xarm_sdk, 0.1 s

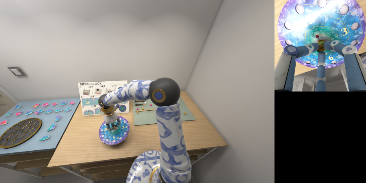R 387 276 102, 0 0 -100, -85 -53 0, 15, tips 0 -13 144, 15 9 146, -12 11 145. Base. Camera 24 142 705, 77 -8 -64, -10 -99 0
arm.set_servo_cartesian([386.7, 275.9, 101.8, -179.9, 0.0, -57.7])
arm.set_gripper_position(91)
arm.move_thumb(0.0, -12.7, 143.8)
arm.move_index(15.3, 8.9, 145.8)
arm.move_middle(-12.1, 11.0, 144.9)
base.move(0.0, 0.0, 0.0)

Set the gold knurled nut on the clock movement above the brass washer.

arm.set_servo_cartesian([386.7, 275.0, 99.6, -179.8, 0.1, -57.7])
arm.set_gripper_position(2)
arm.move_thumb(0.0, -2.1, 138.1)
arm.move_index(-2.8, -1.3, 134.1)
arm.move_middle(2.6, -1.8, 134.7)
base.move(0.0, 0.1, 0.0)
